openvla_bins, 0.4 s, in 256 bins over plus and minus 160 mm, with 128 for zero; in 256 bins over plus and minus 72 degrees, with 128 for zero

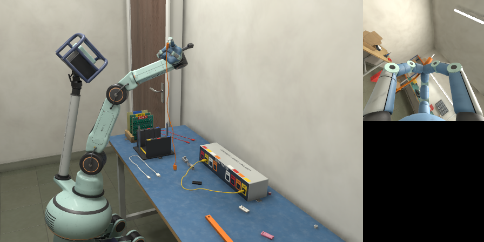R -60 -303 1435, -19 -1 -98, -80 -58 16, 0, tips 0 -8 134, 6 3 132, -6 7 135. Base. Camera 1669, 2 -94 -34

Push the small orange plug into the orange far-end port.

128 128 128 128 128 128 4 128 128 128 128 128 128 128 128 128 128 128 128
